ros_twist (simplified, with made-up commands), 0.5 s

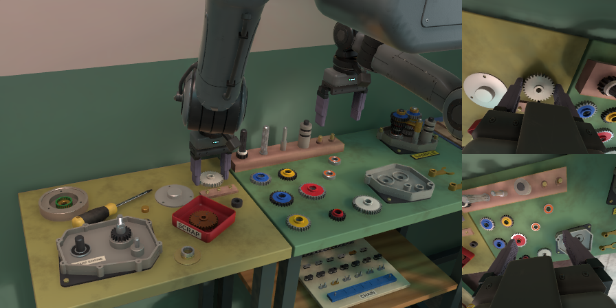R 428 -221 156, 0 0 -100, 0 -100 0, 94. L 490 88 13, 0 -1 -100, 1 -100 1, 65. Base. Camera -480 511 682, 78 -38 -50, -41 -91 5

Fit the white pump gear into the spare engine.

right_twist: {linear: {x: 0.000, y: 0.000, z: 0.000}, angular: {x: 0.00, y: 0.00, z: 0.00}}
right_gripper: {position: 0.094}
left_twist: {linear: {x: 0.000, y: 0.000, z: 0.014}, angular: {x: 0.02, y: 0.00, z: 0.00}}
left_gripper: {position: 0.052}
cmd_vel: {linear: {x: 0.000, y: 0.000}, angular: {z: 0.000}}
